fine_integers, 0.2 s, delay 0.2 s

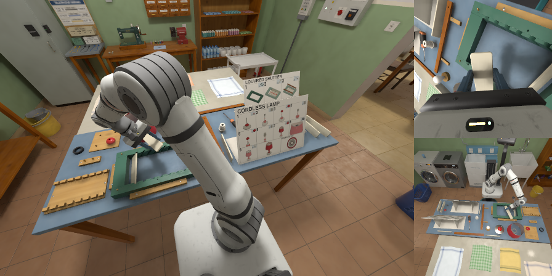R 473 233 143, 0 -49 -87, -50 76 -42, 45. Base. Camera -2 126 656, 63 -21 -75, -32 -95 0
47324,23305,14323,7519,-28234,7359,4488,0,0,0

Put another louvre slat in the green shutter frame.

40506,30440,14504,1286,-28752,11416,3492,-4,1,-1
